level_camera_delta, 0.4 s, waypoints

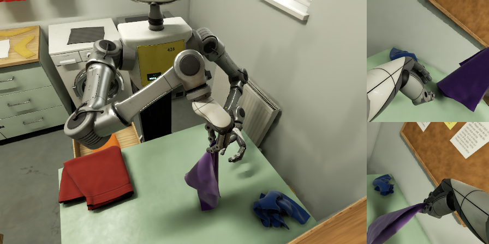R 112 476 334, -2 98 -21, 75 -12 -66, 0, tips 18 46 134, 26 55 136, 8 55 137, -11 52 131. L 246 815 508, -66 39 -64, -69 0 72, 30, tips 15 -28 134, 24 -74 135, 7 -74 136, -11 -75 131. Base. Camera 1748, 3 75 66, 100 -5 0

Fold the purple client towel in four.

R497499491499525495501t506542475i492473486m497483491 L475504502499485501500t499500500m500500500 B500500500
